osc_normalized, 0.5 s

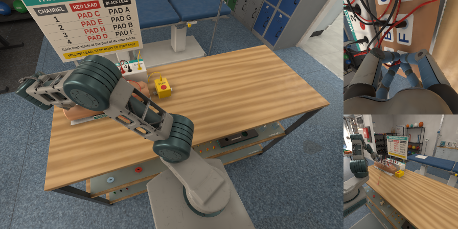R 610 417 938, 53 -1 -85, -60 71 -38, 7, tips 0 -16 156, 10 0 155, 0 10 154, -16 0 156. Base. Head -18 56. Camera 7 141 1526, 53 -17 -83, -31 -95 0

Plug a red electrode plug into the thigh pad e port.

[0.000, 0.000, 0.000, 0.000, 0.000, 0.000, 0.55, 0.000, -0.116, 0.033, 0.149, 0.000, 0.043, 0.000, 0.141, 0.044, -0.135, 0.000, 0.048, 0.000, 0.000, 0.000, 0.000, 0.000]
